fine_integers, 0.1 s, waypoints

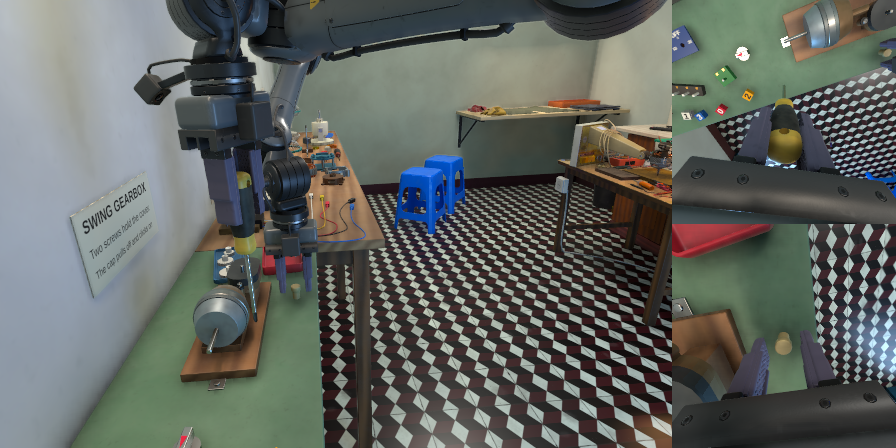R 209 9 31, 0 0 -100, -100 -6 0, 38. L 230 267 271, -1 0 -100, -46 -89 0, 30. Base. Camera 120 704 409, 1 -94 -35, -100 1 -4
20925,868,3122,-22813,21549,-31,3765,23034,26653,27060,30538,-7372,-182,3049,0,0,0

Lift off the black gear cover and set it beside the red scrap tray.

21087,966,8709,-22801,21553,-24,3765,23039,26639,27063,30498,-7449,-186,28,6,-5,-2
